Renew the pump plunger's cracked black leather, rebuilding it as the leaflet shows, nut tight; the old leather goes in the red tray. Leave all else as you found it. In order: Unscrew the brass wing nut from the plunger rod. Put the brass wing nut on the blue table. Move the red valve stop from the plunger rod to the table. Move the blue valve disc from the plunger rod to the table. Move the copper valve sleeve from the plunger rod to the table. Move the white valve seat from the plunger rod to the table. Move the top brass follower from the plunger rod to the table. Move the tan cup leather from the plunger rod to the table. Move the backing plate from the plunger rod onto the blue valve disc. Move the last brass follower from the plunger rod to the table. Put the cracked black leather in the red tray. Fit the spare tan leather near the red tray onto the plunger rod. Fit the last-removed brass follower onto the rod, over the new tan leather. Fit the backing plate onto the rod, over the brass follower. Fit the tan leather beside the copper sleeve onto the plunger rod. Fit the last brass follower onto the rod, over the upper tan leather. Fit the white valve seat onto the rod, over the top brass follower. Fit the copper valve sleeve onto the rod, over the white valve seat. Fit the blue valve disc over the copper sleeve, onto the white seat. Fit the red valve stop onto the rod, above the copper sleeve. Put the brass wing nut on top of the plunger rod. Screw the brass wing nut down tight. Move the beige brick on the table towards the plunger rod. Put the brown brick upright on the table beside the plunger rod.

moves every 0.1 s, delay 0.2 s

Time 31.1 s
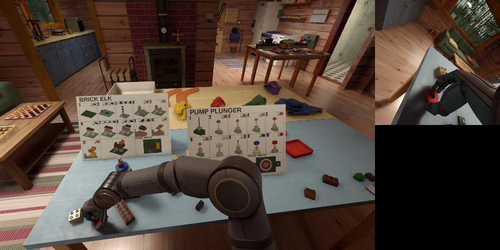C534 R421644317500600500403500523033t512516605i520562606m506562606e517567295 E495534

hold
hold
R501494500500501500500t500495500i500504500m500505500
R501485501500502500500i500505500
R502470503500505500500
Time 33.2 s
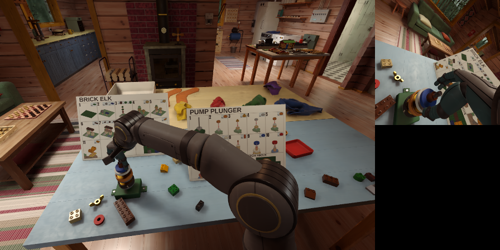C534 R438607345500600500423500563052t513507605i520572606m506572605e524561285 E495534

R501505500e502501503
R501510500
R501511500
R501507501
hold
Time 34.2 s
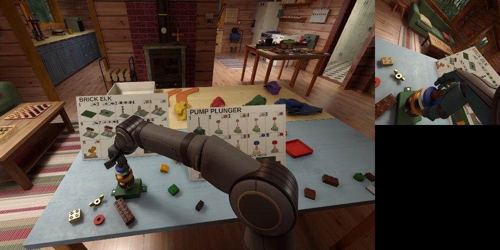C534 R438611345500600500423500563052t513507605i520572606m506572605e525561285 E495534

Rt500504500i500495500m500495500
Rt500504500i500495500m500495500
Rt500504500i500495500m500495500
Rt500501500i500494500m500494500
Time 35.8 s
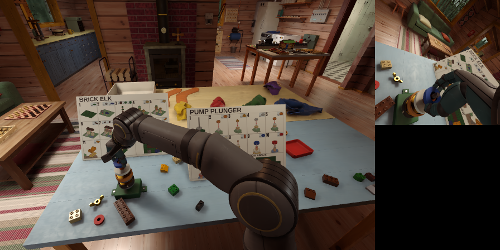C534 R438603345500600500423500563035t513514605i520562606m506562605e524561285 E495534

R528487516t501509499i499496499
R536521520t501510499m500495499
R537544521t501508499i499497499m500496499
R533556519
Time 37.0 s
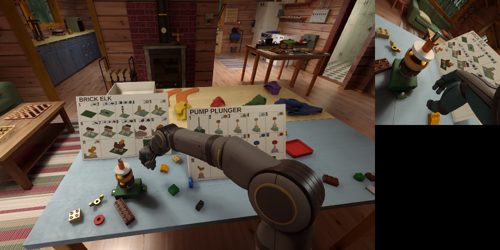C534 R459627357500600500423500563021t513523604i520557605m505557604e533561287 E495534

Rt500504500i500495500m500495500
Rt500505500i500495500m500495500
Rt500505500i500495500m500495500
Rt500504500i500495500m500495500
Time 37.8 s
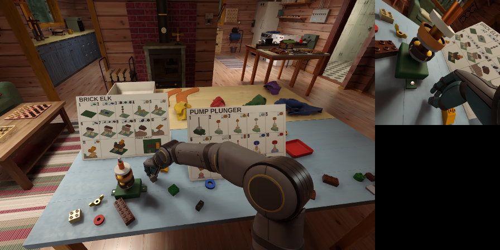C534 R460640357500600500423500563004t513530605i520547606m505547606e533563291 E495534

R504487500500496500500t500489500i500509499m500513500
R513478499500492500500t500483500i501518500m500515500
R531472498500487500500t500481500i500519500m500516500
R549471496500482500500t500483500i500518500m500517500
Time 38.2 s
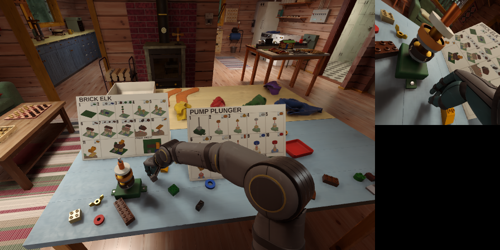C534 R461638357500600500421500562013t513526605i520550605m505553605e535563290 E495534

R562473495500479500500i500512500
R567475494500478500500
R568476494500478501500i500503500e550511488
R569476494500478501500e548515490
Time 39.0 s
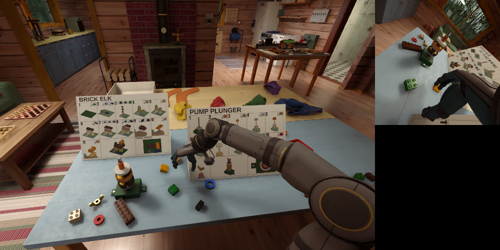C534 R495622354499600501403499525053t513506605i520572606m506572606e560566282 E495534

R547533497500479500500
R530542498499482500500
R515540499499487499500
R505528499499492499500
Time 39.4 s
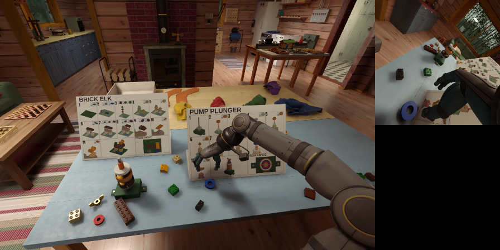C534 R515624352499600501400499500053t513506605i520572606m506572606e571573282 E495534

R502515499
R500506500
hold
hold
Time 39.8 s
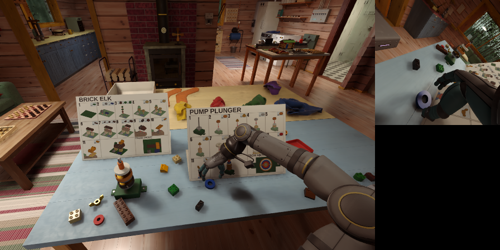C534 R519635351500600500401500488053t513506605i520572606m506572606e574578286 E495534

hold
R498503500
R497507500
R497513500
R498517500
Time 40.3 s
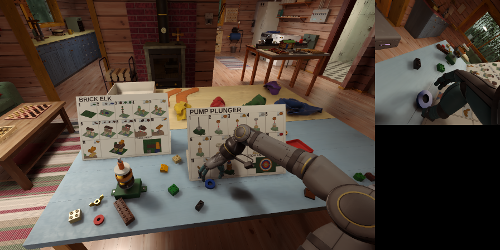C534 R519636351500600500401500488053t513506605i520572606m506572606e574579286 E495534

R499519499
R500518500
R500513500
R500508500
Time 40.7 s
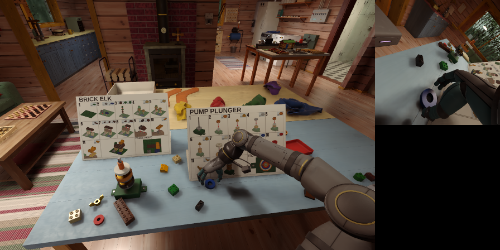C534 R518641351500600500401500488053t513506605i520572606m506572606e574580287 E495534

hold
R500501500
hold
Rt500503500i500498500m500497500
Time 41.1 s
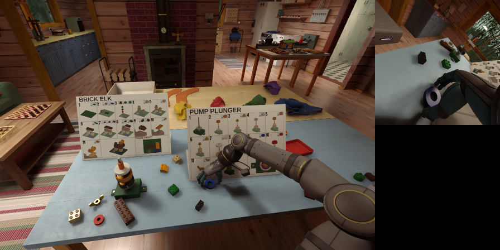C534 R518644351500600500401500488053t513506605i520572606m506572606e575581288 E495534

Rt500505500i500496500m500495500
Rm500495500
Rt500504500i500496500m500495500
Rt500504500i500495500m500494500
Rt500504500i500495500m500494500
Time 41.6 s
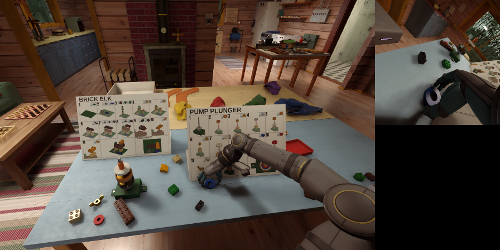C534 R518644351500600500401500488045t513510605i520569606m505567606e575581288 E495534

Rt500504500i500495500m500494500
Rt499500500i500494500m500497500
Ri500494500m500500499
Ri500494500
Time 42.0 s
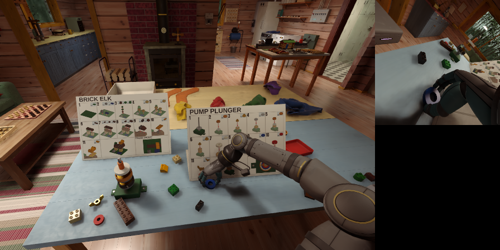C534 R518644351500600500401500488037t513513605i520563606m505562606e575581288 E495534

Rt500504499i500499499m500497499
Rt501510499i499498499m500495499
Rt502514498i499496499m500493499
Ri499495499
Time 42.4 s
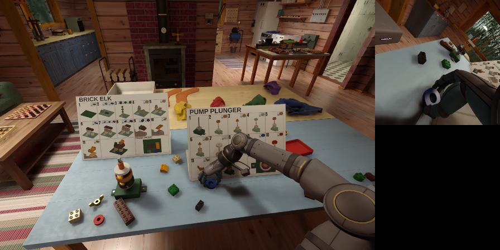C534 R518644351500600500401500488036t512512605i520560606m505561605e575581288 E495534

R500498500i499494499
R500489500500502500500
R499477500500504500500
R494460501500510500500i500494499
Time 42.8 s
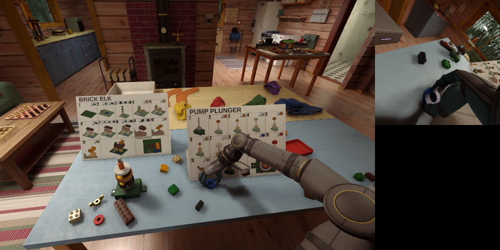C534 R518643351500600500401500488034t513513604i520560605m506561605e575581288 E495534

R487447502500515500500
R471446503500519500500
R456455504500520500500
R442474505500521500500
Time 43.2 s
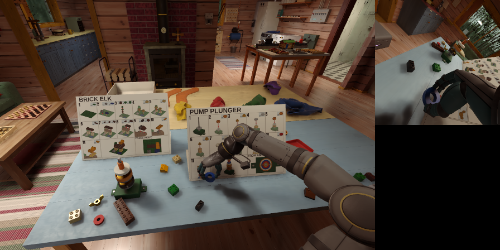C534 R516631352500600500400500500034t513513604i520560605m506561605e572576284 E495534

R435491506500521501500
R432507506500521501500
R431516506501521501500
R431520506501521501500
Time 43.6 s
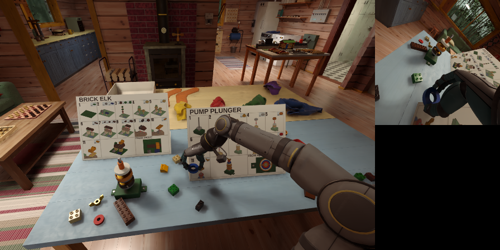C534 R494623354500600500404500526034t513513604i520560605m506561605e559566283 E495534

R432522507501521501500
R435525506501521501500
R440529506501520500500
R456532504501517500500
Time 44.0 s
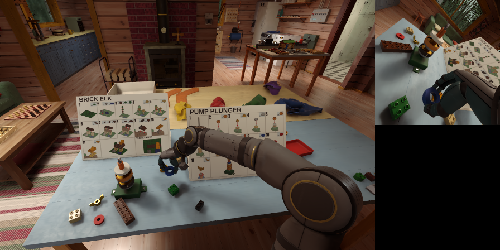C534 R475629356500600500411500546034t513513604i520560605m506561605e548563286 E495534

R473533503501513500500
R489529502
R496523501500504500500
R500514500
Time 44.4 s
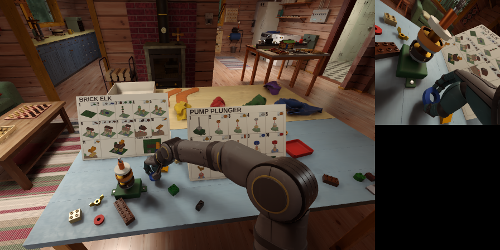C534 R461639357500600500421500562034t513513604i520560605m506561605e534563290 E495534

R500507500
hold
Rm499493498
hold
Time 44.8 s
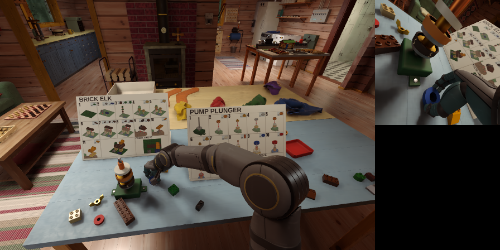C534 R460644357500600500423500564034t513513604i520560605m506561605e532564292 E495534

hold
Rt500506499i500497499m500497499
Rt499500500i501500500m501500500
Rt500499500i500501500m501501500
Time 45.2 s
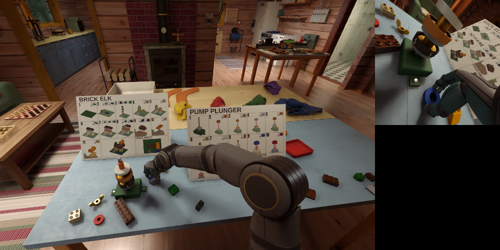C534 R460644357500600500423500563034t513513604i520560605m505560605e532564292 E495534

Rt500499500i500502500m500502500
Rt500498500i499503500m500503500
Rt500498500i500503500m500503500
Rt500492500i500510500m500510500
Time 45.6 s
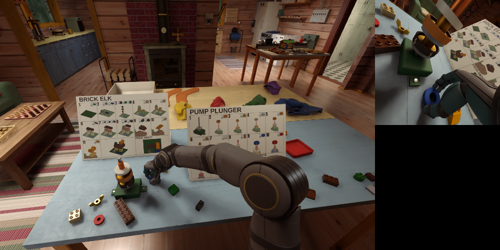C534 R460644357500600500423500563038t513511604i521562605m506562605e532564292 E495534

Rt500495500
Rt500497500
hold
R501495500t500507500i499493500m500493500
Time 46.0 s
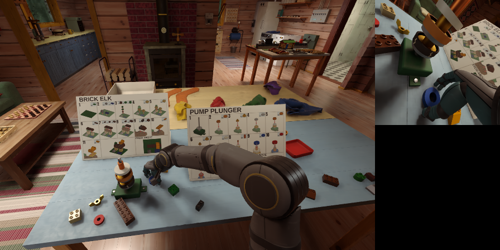C534 R460644357500600500423500563052t513506605i521571606m506571606e532564292 E495534

R501486500t500512500i499489500m500488500
R500472499t500505500i499499500m500498500
R498456498500501500500i500499500m500499500
R494444496t500503500i500497500m500497500
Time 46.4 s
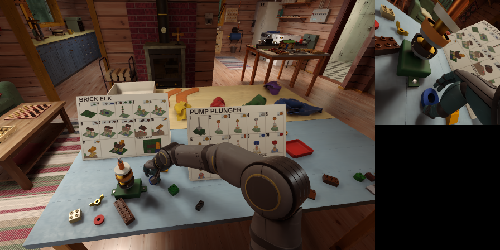C534 R460641357500600500423500563039t513513605i520564606m506564606e532563291 E495534

R489438494
R484437491500501500500i500495500
R479438488m500498499
R476440485t500507499i500496499m500496499
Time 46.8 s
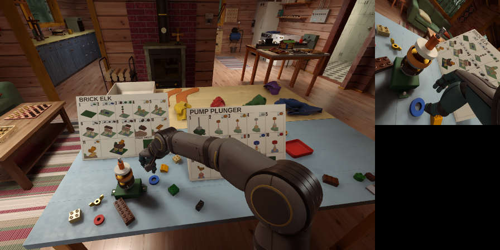C534 R457621355500600500423500564033t513516605i520562606m506561606e531560284 E495534

R473442484500501501500t500502500i500500499m500499500
R470446482
R466453480i500502500m500502500
R468474481500501500500
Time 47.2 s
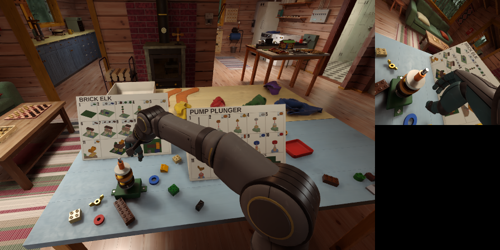C534 R449604351500600500424500565027t513520604i520559605m506559605e528559282 E495534

R476504486
R486525492e498502504
R494529497
R498521499
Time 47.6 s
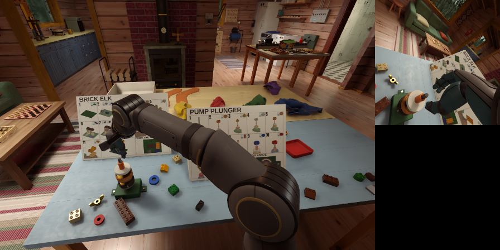C534 R439597345500600500425500566030t513519605i520561605m506561605e524560283 E495534

R500511500
hold
hold
hold
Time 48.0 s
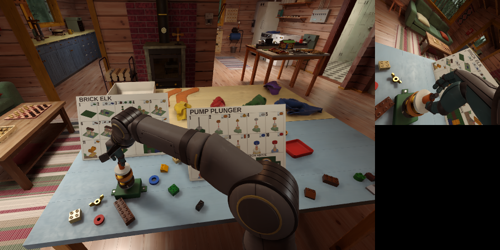C534 R438604345500600500425500566030t513519605i520561605m506561605e524560284 E495534

hold
hold
R501500501
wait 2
R501505501
R501510500
R501511500
R501507500
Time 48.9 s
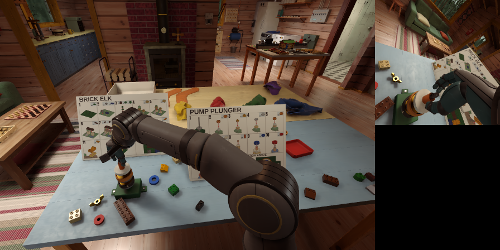C534 R438605345500600500425500566030t513519605i520561605m506561605e524560284 E495534

R501503501
hold
hold
Rt500506500i500496501m500496501
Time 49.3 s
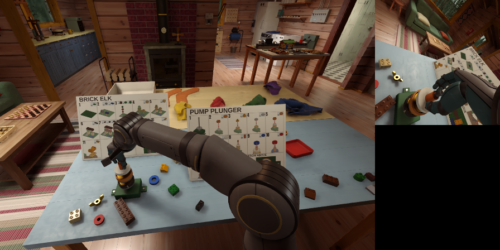C534 R438608345500600500425500566030t513519605i520561605m506561605e524560284 E495534

hold
Ri500496500m500495500
Rt500505500i500493500m500494500
Rt500504500i500494500m500494500
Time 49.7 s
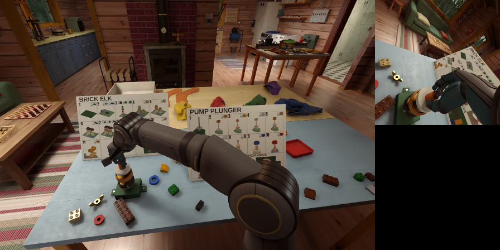C534 R438608345500600500425500566022t513523605i520558606m506558606e524560284 E495534

Rt500505500i500494500m500494500
Rt500505500i500493500m500494500
Rt500501499i500498499m500498499
R501500500t500506498i500497499m499497498
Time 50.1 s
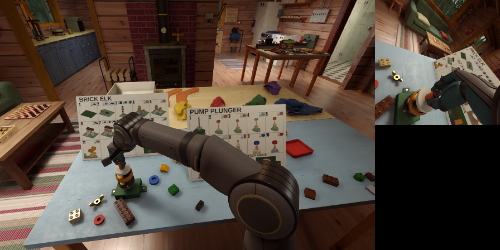C534 R438608345500600500425500566013t513526605i520552606m506552606e524560284 E495534

Rt500511496i499496498m499496497
Rt501513496i499495498m499495498
Rm500495498
R501494500m500494498
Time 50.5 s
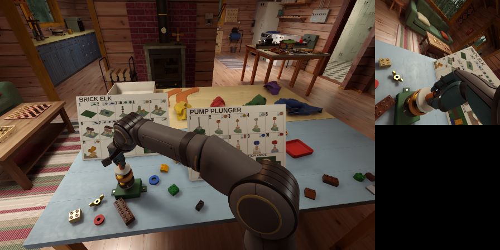C534 R438608345500600500425500566010t513527604i520550605m505551605e524560284 E495534

R501483500
R501469500
R501455501
R502448504
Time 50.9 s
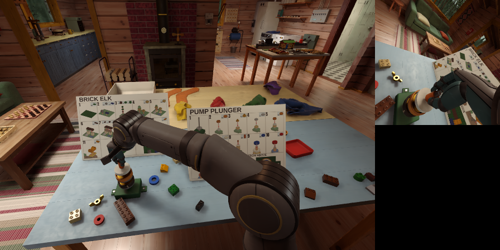C534 R438605345500600500425500566010t513528604i520550605m505551605e524560284 E495534

R503447510
R506467520
R508501531
R510532539
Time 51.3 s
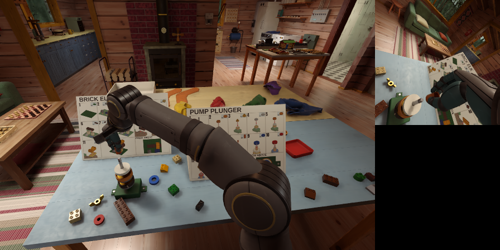C534 R439589346500600501424499566009t514529604i520549605m505552606e522561286 E495534

R511550543t499509497i500499500m500492497
R511556543
R511557543
R511557543
